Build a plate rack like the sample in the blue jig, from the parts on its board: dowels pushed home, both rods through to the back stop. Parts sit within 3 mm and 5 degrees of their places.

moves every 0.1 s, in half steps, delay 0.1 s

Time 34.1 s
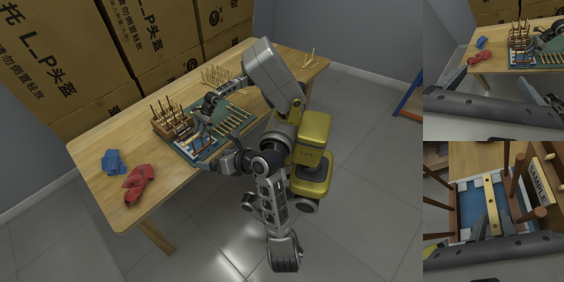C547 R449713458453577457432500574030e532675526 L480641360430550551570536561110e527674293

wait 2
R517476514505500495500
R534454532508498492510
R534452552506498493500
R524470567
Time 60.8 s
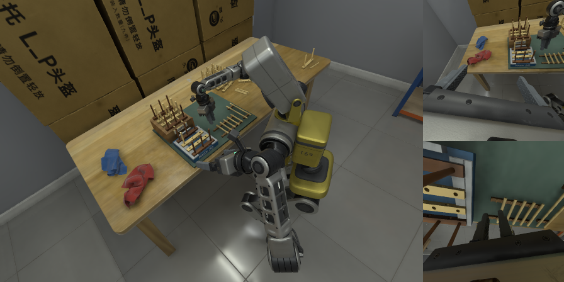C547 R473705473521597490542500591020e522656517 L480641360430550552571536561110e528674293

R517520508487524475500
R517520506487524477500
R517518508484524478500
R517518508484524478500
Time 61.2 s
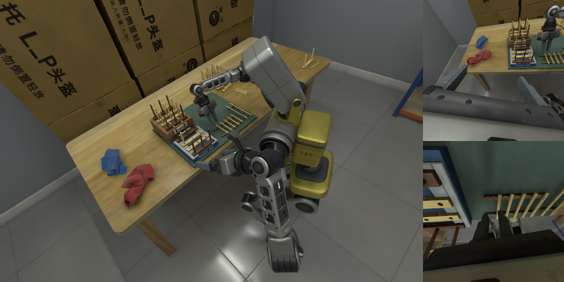C547 R477709474535590475558500582020e523661518 L480641360430550552571536561110e528674293

R517518508482522478500
R515518505482522480500
R513516507483522482500
R507510504490514490500
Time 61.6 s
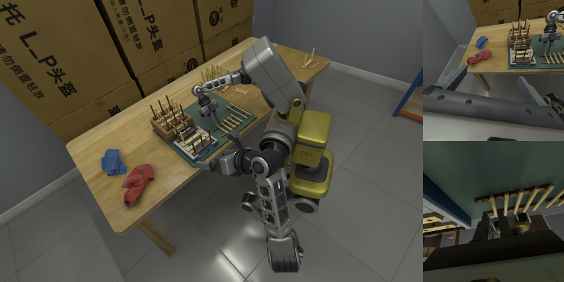C547 R480713476543579457571500570020e525667521 L480641360430550552571536561110e528674293

R504502501
hold
R500500500
hold
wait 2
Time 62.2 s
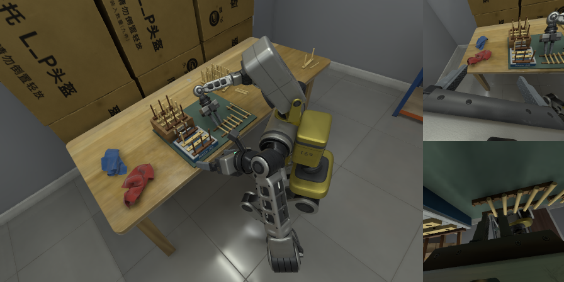C547 R481713476543577453574500567020e527669522 L480641360430550551570536561110e528674293

R503514497
R506528491
R508534490
R506530491
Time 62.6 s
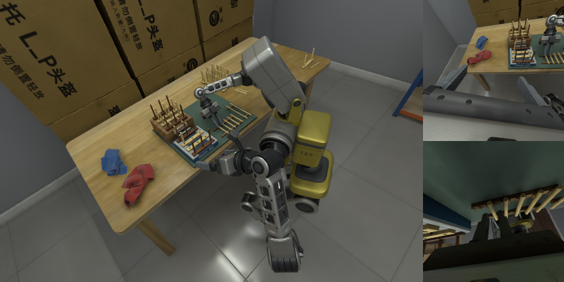C547 R482717475543577453574500568020e527671522 L480641360430550551571536561110e528674293

R505520495
hold
hold
R500500500500500500480
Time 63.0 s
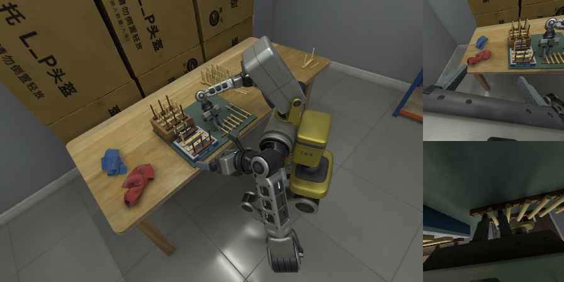C547 R483721474543577453574500568020e527673522 L480641360430550551571536561110e528674293

hold
hold
hold
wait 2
R495472503503494503500
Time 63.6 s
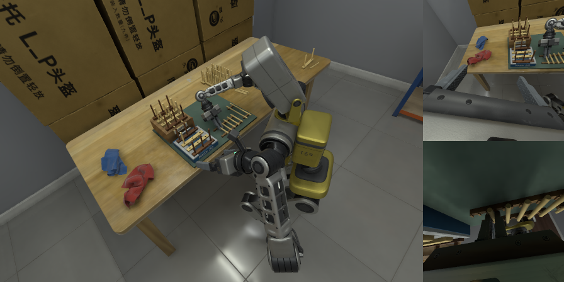C547 R483721474543577453574500568007e527673522 L480641360430550551571536561110e528674293

R491448504508490508500
R492452500513484515500
R493468496517478518500
R493478494518476520500
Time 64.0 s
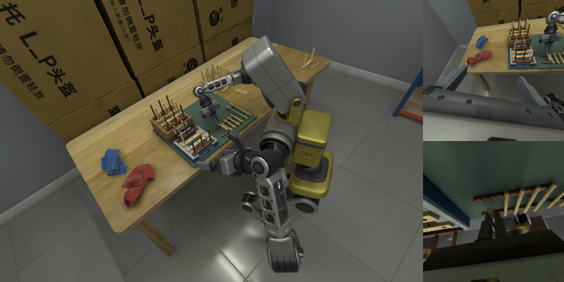C547 R481712474541583463567500574007e526667522 L480641360430550551571536561110e528674293

R493482492518476522500
R495484493515476524500
R493482492513476523500
R493482492513476523500
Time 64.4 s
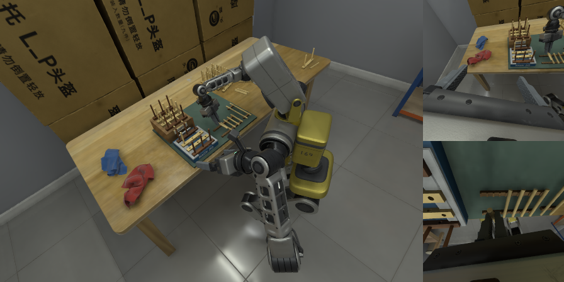C547 R480708473531593481552500585007e525661520 L480641360430550551570536561110e528674293

R493482492513476525500
R493482494511476527500e509472504
R493482494511476527500
R493484492509478526500
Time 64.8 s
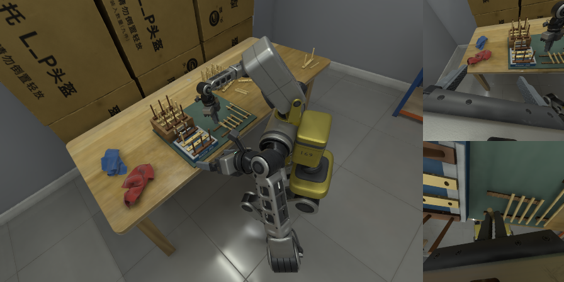C547 R478704472515599494536500593007e526656520 L480641360430550551571536561110e527674293

R492484490507478526500
R492482490507476526500
R490482490507474526500
R488484489504476528500
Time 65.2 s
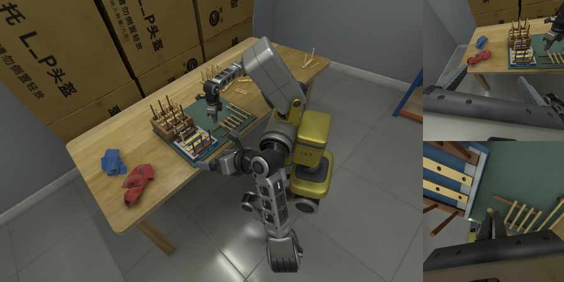C547 R477701469495600501519500598007e528652521 L480641360430550552571536561110e527674293

R488484487502476527500
R486484487500474527500
R485484484498474526500
R483486484498474526500
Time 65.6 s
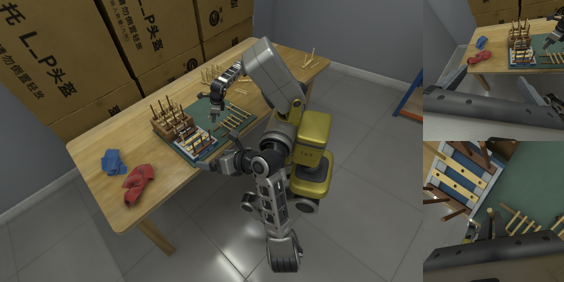C547 R474697467475597500499500600007e531651524 L480641360430550552571536561110e527674293

R483486482498474526500
R480486477497474524500
R475488474495472523500
R468492470493470521500
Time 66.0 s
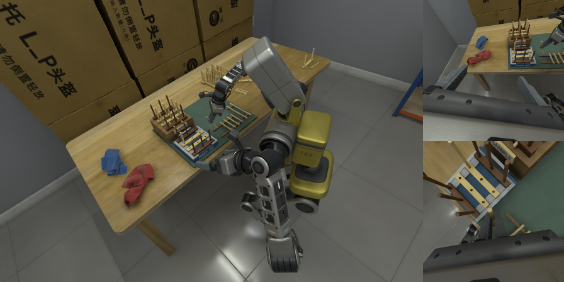C547 R470694462458590491480500598007e533652526 L480641360430549552571536561110e527674293

R463494465493470521500
R458494458492470519500
R454496455492468517500
R453498455492468517500
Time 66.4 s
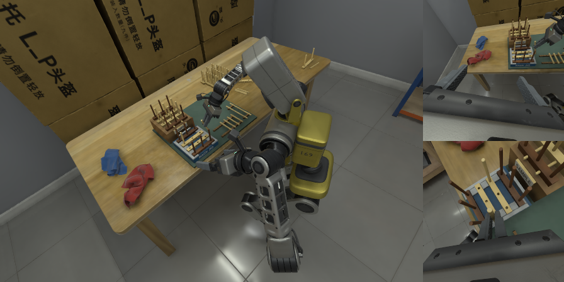C547 R461692454449583476458500591007e532656526 L480641360430549551570536561110e527674293

R453498455490468516500e481520486
R453498455489468514500
R454496455489468514500
R454496455489468514500
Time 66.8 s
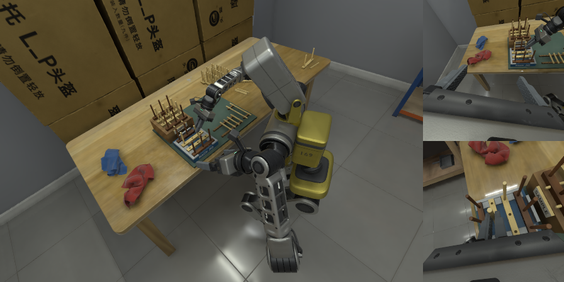C547 R451692444448575458437500578007e527661522 L480641360430550551570536561110e527674293

R456498456487468514500
R461510461489472512500
R468520468492480508500
R481514482495490505500
